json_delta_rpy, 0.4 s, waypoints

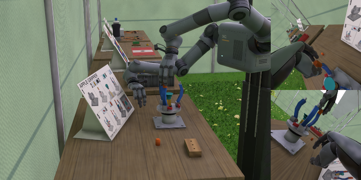R 640 -85 931, 9 49 -86, 15 85 50, 16, tips 16 24 123, 26 69 125, 6 44 75, -13 40 66. L 589 73 1086, 5 4 -100, -66 -75 -6, 32, tips 17 -23 123, 26 -70 124, 6 -71 124, -13 -40 64. Base. Camera 1336 1392 1510, -39 -87 -29, -91 42 -2

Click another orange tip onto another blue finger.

{"right": {"position": {"x": -0.1, "y": 0.0, "z": 0.0}, "grip": 0.16, "thumb": {"thumb_x": 0.1, "thumb_y": -0.1, "thumb_z": 0.0}, "index": {"index_x": 0.3, "index_y": -0.1, "index_z": -0.3}, "middle": {"middle_x": 0.0, "middle_y": 0.0, "middle_z": 0.1}, "ring": {"ring_x": -0.2, "ring_y": 0.0, "ring_z": -0.3}}, "left": {"position": {"x": -2.0, "y": -1.9, "z": 31.3}, "thumb": {"thumb_x": 0.1, "thumb_y": 0.1, "thumb_z": 0.0}, "index": {"index_x": 0.0, "index_y": -1.0, "index_z": 0.0}, "ring": {"ring_x": -0.1, "ring_y": -0.2, "ring_z": 2.0}}}
